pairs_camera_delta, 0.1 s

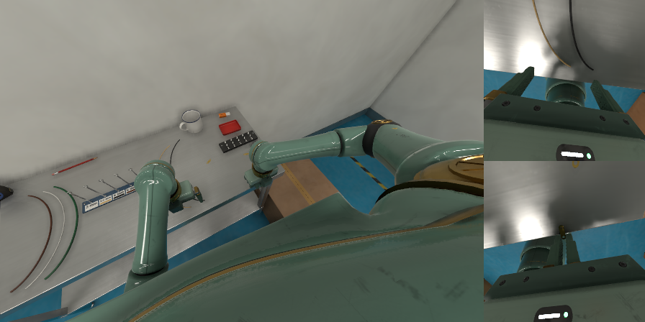R 68 94 643, 1 53 85, 87 -42 26, 8. L -201 154 555, 0 54 84, 92 -34 21, 110. Camera 612, 0 -54 -84

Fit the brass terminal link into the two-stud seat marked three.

R: position x=-8 y=-27 z=-4 grip=-3 | L: position x=+0 y=+0 z=+0
